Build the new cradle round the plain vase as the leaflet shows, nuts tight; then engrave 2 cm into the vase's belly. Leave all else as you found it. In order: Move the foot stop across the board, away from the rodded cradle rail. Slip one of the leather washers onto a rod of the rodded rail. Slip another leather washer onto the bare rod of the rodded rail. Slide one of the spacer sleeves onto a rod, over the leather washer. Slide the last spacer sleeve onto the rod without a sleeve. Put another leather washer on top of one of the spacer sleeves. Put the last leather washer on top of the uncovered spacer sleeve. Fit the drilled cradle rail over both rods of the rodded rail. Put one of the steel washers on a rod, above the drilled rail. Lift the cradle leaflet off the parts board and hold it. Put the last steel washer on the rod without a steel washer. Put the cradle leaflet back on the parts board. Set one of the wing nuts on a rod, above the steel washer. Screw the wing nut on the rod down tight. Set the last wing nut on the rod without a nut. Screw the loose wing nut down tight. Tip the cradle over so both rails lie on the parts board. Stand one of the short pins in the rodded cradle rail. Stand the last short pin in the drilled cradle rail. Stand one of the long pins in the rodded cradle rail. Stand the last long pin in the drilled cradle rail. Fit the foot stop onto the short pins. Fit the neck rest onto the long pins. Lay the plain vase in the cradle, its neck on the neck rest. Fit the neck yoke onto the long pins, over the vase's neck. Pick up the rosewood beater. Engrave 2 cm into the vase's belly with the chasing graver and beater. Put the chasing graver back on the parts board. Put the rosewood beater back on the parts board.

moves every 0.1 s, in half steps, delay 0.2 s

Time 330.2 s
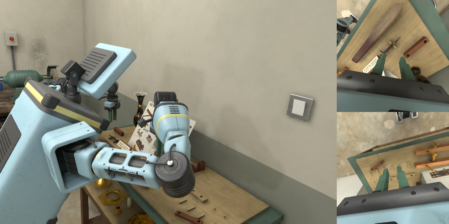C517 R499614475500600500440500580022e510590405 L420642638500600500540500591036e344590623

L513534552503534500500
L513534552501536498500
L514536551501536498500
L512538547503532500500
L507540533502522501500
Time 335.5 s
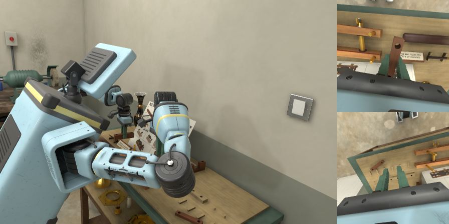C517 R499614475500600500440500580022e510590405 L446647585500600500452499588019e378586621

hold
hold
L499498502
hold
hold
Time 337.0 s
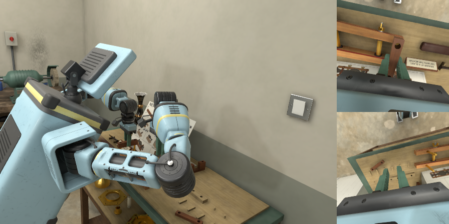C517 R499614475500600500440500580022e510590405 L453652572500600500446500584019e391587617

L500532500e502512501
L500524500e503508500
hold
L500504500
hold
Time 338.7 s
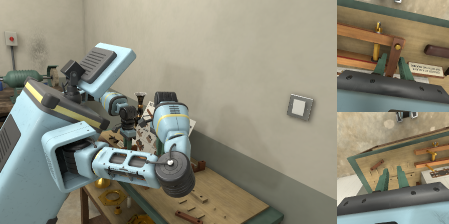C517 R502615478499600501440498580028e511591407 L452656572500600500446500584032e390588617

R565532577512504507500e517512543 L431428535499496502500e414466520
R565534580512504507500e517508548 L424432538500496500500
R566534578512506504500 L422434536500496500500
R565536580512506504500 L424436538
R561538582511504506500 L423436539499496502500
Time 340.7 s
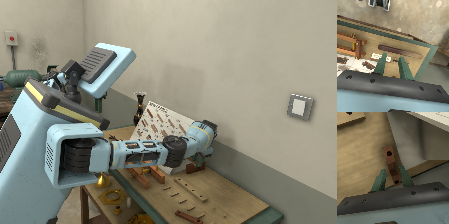C517 R546661551487597520448476582036e510608475 L408614594500600500440500580032e339580620

R499500502
hold
R500502500
R499516502501500498500e502502494
R496532502
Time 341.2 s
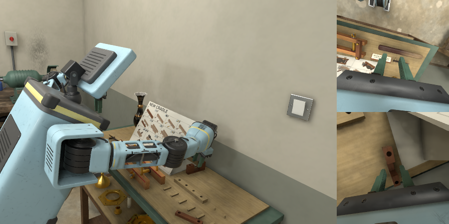C517 R546661551487597520448476582036e510609475 L408614594500600500440500580032e339580620

R497534500
R499530502500498500500
R499526502
R497522500
R500512500
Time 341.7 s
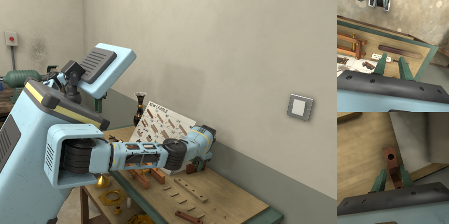C517 R545668551488597521447476582036e510611475 L408614594500600500440500580032e339580620

hold
hold
R501502498500500500464
hold
hold
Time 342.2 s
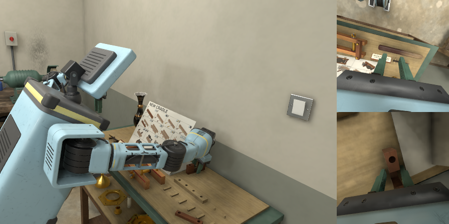C517 R545671551487597520447476581036e510613475 L408614594500600500440500580032e339580620

hold
hold
hold
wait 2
R500476493
R497450480
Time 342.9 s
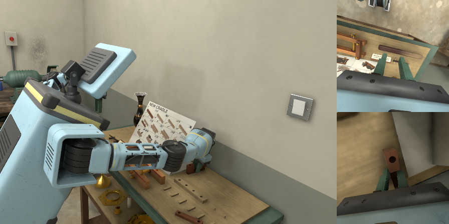C517 R545671551487597520447476581020e510613475 L408614594500600500440500580032e339580620

R489436454
R479438429
R462446418e529480392
R444456422497500500500e520478397
R425470430496500499500
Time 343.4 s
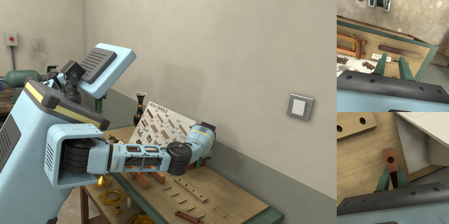C517 R543659542488597521447476582019e515609461 L408614594500600500440500580032e339580620

R412484438494498501500
R405492443494498501500 L500498500
R403496446496500499500
R401490452496500499500
R403480459496498499500e497486470
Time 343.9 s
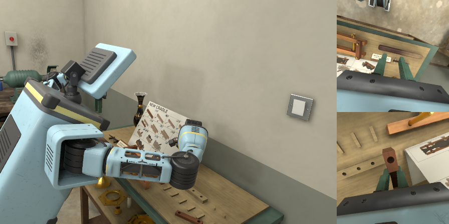C517 R523652524490598518446480582019e518607437 L408614594500600500440500580032e339580620

R405466473494498498500e501476496
R410454487492498497500
R430458497491498498500
R454466505
R478480506497500500500
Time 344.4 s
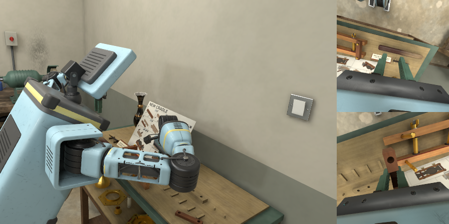C517 R498645514493599513445485582019e518603432 L408614594500600500440500580032e339581620

R493492502
hold
hold
R491498516502500501500
R481498531503500502500
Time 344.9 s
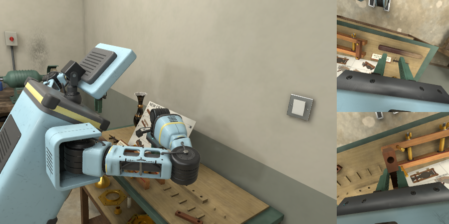C517 R492640515494599511445488583019e518600436 L408614594500600500440500580032e339580620

R475500539502498504500
R475502536502498504500
R485510524503500502500
R497518508
R500520500
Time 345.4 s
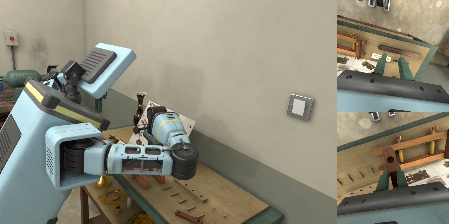C517 R487640523491599512444485582019e518601444 L408614594500600500440500580032e339580620

R500516500
R500508500
hold
hold
R500516500
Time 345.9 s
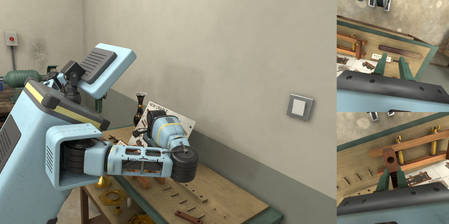C517 R487644523491599513445484582019e518603444 L408614594500600500440500580032e339580620

R500534500e498510499
R501542498498500499500
R501542498
R500544497
R500542500
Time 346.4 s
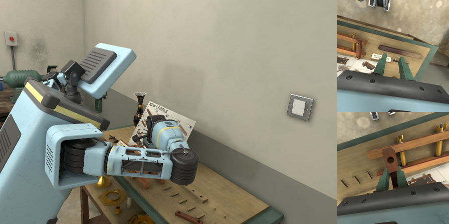C517 R487651523491599512445485582019e518605444 L408614594500600500440500580032e339580620

R500534500
R500524500
R500512500
hold
hold
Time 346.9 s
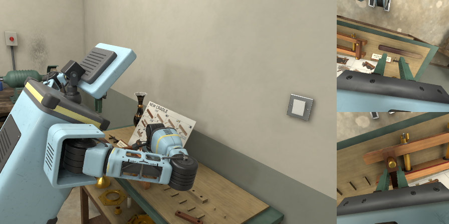C517 R487660523491599513445485582019e518611443 L408614594500600500440500580032e339580620

R500500500
hold
hold
hold
R500500500500500500513
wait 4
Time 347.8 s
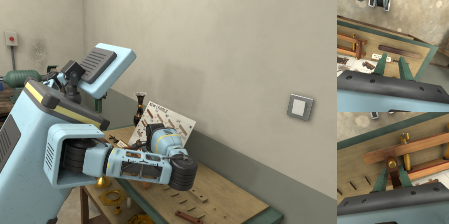C517 R487660523492599513445485582032e518611443 L408614594500600500440500580032e339580620

hold
R501478498 L502504507494492498540
R502454491 L508506513488484496540
R509434469497498498500 L510508520485478494540
R515428444495498496500 L513510522483474492540
R518428426495498496500 L515512524482472491540
R520434417492498497500 L515512524480470493527
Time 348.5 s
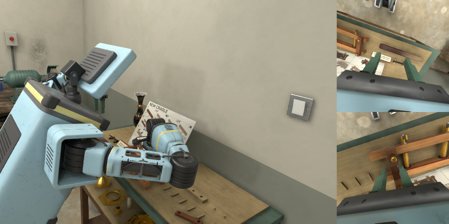C517 R487651520492599512444486582032e518607441 L410615597503600493432507573069e337583620

R521436416492496497500 L513510525480470493500
R521436416492496497500e486462432 L515510526482470491500
R521436416492496497500e483466430 L515510526482470491500
R521436416492498497500e480470434 L515510526480470493500
R523436417492498497500 L515510526480472493500
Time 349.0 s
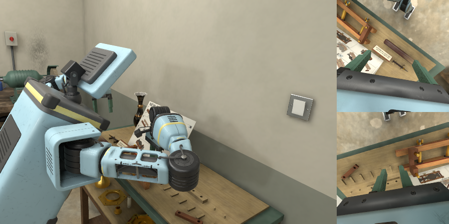C517 R493633498496600507442492581032e516597423 L414618603515596477416524549110e332588619

R522440421494496495500 L517510528482472491500
R516452436495498496500 L517510528482470491500
R511466456494500498500 L517510528479470491500
R507484478 L517510528479470491500
L515510529482470491500
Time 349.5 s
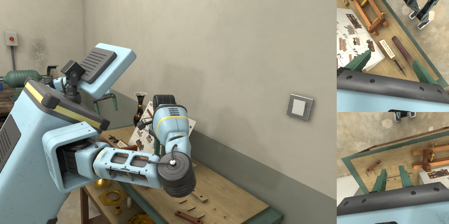C517 R498616478499600502440498580032e510591406 L418620610530589466409537518110e328591618

R500500500 L515510529482470491500
L515508529482472491500
L515508529480472493500
L515508529480470493500
L515510529482470491500
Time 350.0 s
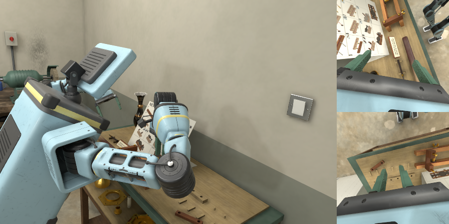C517 R499614475500600500440500580032e510591405 L423623618546579461412545486110e324594617

L517510530482470491500
L517510530480470493500
L516508532480470493500
L514508531482470491500
L514508531482470491500
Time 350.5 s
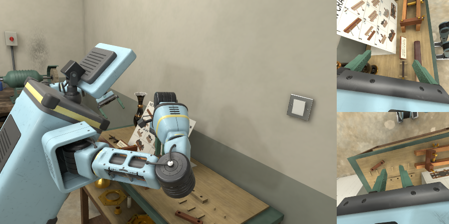C517 R499614475500600500440500580032e510591405 L427625626563568462423545454110e322597616

L514510531480472490500
L515508534480472490500
L515510534480470493500
L515508534480470493500
L513510532482470491500
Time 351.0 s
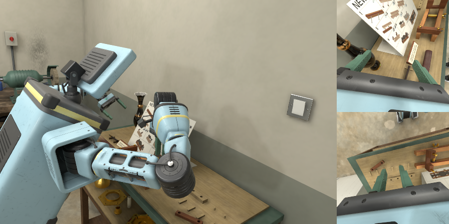C517 R499614475500600500440500580032e510591405 L432628635578555471446538425110e320599615

L513510532482470491500
L513510532480470493500
L513508535480470493500
L515510534482470491500
L513510532482470491500
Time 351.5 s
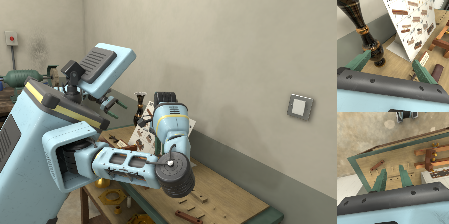C517 R499614475500600500440500580032e510591405 L435630643587546484469527409110e320600615

L512510534482472491500
L512510534482472491500
L513510535480470493500e510496507
L516512532480472493500e513494510
L526512525488480493500
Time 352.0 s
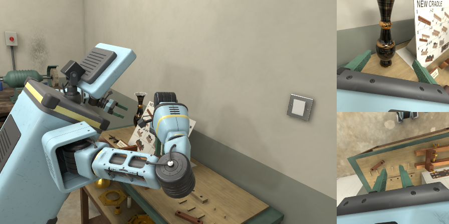C517 R499614475500600500440500580032e510591405 L439633653593537501497511401110e321601615

L532516514494490498500
L524510505
L509504502
hold
hold
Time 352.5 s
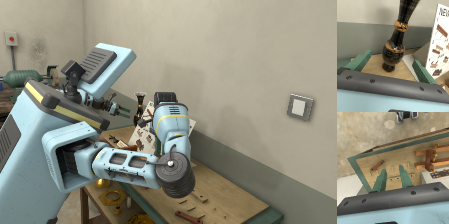C517 R499614475500600500440500580032e510591405 L445636658593534511512500401110e326600618

L520504500
L540510500
L553514500e546516515
L552516501e545522514
L550520503e546522512
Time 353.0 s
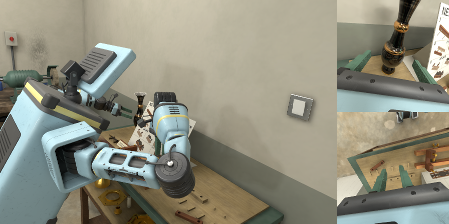C517 R499614475500600500440500580032e510591405 L450637658593534511512500401110e330600620

L548518506
L544514505
L535512504
L520508503
hold
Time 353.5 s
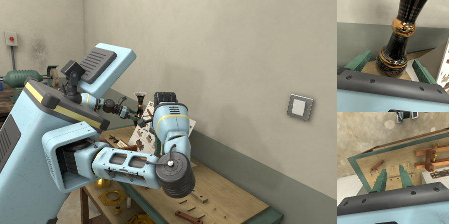C517 R499614475500600500440500580032e510591405 L464642659593534511512500401110e344606623

hold
hold
L500500500500500500460
L500500500500500500460
L500500500500500500460
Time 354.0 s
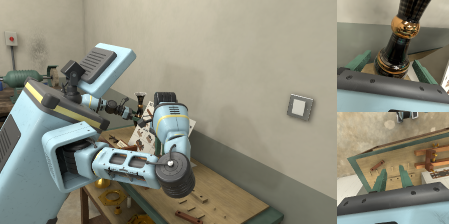C517 R499614475500600500440500580032e510591405 L466642659593534511512500401110e345606623

L498500499500500500460
L498500499500500500460
L500500500500500500490
L500500500500500500490
L500500500500500500490
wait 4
L498478493500502503500
L495458486502504507500
